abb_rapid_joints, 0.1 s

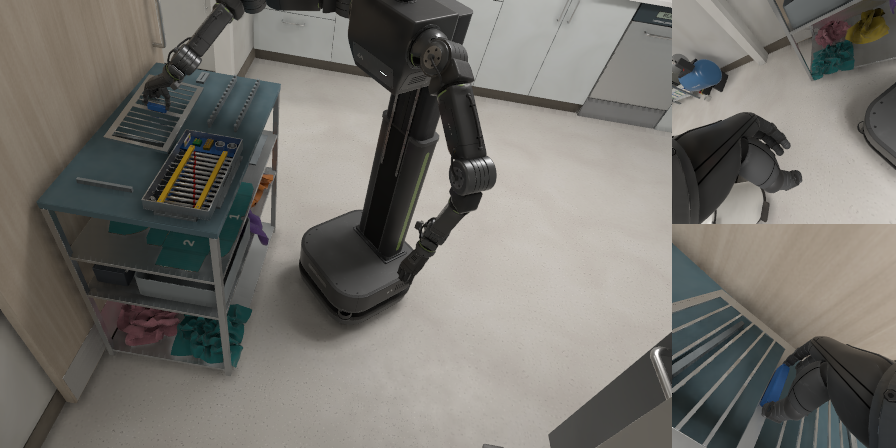R joints 88 42 -121 66 53 -50 93, 655 -398 928, 6 -5 -100, 74 -67 8, 35, tips 12 8 105, 13 76 107, 5 37 55, -8 35 49, -18 34 45. L joints 20 56 -118 76 -48 -35 150, 140 380 596, -26 0 -97, -97 0 26, 30, tips 13 -18 105, 18 -61 105, 3 -60 105, -10 -61 102, -23 -62 92. Torso joints 804. Base. Camera 1007 961 1807, -46 -53 -72, -82 56 11
T_ROB_R: MoveAbsJ [87.9,42.1,-121.2,66.2,52.6,-50.4,93.3], vmax, fine, tool0;
T_ROB_R: g_MoveTo 35.5;
T_ROB_R: Set_thumb [12.4,8.1,105.0];
T_ROB_R: Set_index [12.6,75.6,106.8];
T_ROB_R: Set_middle [5.1,36.8,54.9];
T_ROB_R: Set_ring [-8.4,34.7,49.3];
T_ROB_R: Set_little [-18.3,34.0,44.8];
T_ROB_L: MoveAbsJ [20.3,55.7,-118.4,76.3,-48.1,-34.7,149.8], vmax, fine, tool0;
T_ROB_L: g_MoveTo 30.0;
T_ROB_L: Set_thumb [12.6,-17.9,104.6];
T_ROB_L: Set_index [17.7,-60.8,105.1];
T_ROB_L: Set_middle [3.4,-60.3,105.3];
T_ROB_L: Set_ring [-10.4,-61.3,102.3];
T_ROB_L: Set_little [-23.2,-62.4,91.9];
Set_torso [803.7];
Set_base [0.0,0.0,0.0];

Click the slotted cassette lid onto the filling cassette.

T_ROB_R: MoveAbsJ [89.8,38.5,-120.8,70.7,53.5,-56.5,97.4], vmax, fine, tool0;
T_ROB_R: g_MoveTo 21.0;
T_ROB_R: Set_thumb [13.4,27.1,103.0];
T_ROB_R: Set_index [13.6,56.6,105.8];
T_ROB_R: Set_middle [5.1,37.7,53.5];
T_ROB_R: Set_ring [-8.4,35.7,47.3];
T_ROB_R: Set_little [-18.2,34.8,43.0];
T_ROB_L: MoveAbsJ [20.3,55.6,-118.4,76.2,-48.1,-34.6,149.8], vmax, fine, tool0;
T_ROB_L: g_MoveTo 29.9;
T_ROB_L: Set_thumb [12.6,-17.6,104.1];
T_ROB_L: Set_index [17.6,-60.1,105.2];
T_ROB_L: Set_ring [-10.4,-61.2,102.3];
T_ROB_L: Set_little [-23.2,-62.3,91.9];
Set_base [0.1,0.1,0.0];
